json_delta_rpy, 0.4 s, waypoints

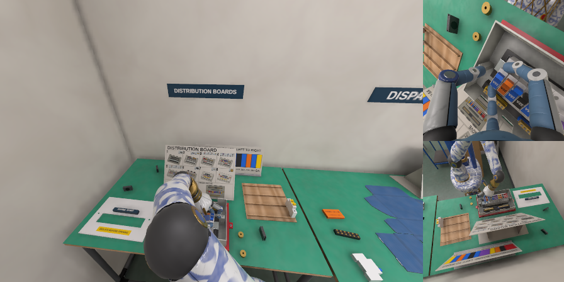R 406 176 93, -1 -49 -87, 3 87 -49, 41, tips 0 -25 144, 28 12 146, -28 12 146. Base. Camera 30 159 720, 86 6 -51, 7 -100 0

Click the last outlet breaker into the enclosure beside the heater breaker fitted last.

{"arm": {"position": {"x": -1.4, "y": -3.9, "z": -16.8}, "rotation": {"roll": 12.4, "pitch": -10.7, "yaw": 0.3}, "grip": 0.17, "thumb": {"thumb_x": 0.0, "thumb_y": -0.2, "thumb_z": 0.3}, "index": {"index_x": -9.7, "index_y": -1.5, "index_z": -2.4}, "middle": {"middle_x": 10.3, "middle_y": -1.8, "middle_z": -2.6}}}
